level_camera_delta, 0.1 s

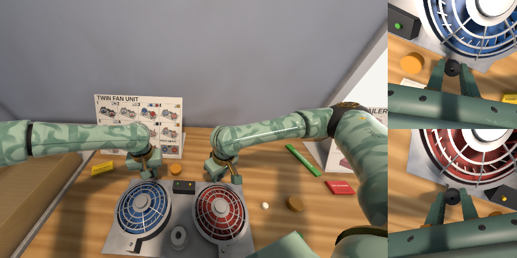R 92 493 267, 0 100 0, -85 0 -52, 27. L -167 493 280, 0 100 0, -99 0 -16, 27. Base. Camera 1384, 0 67 74, 100 0 0

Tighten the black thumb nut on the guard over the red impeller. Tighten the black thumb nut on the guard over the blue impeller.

R500500499500556500473 L501499500500554500473 B500500500
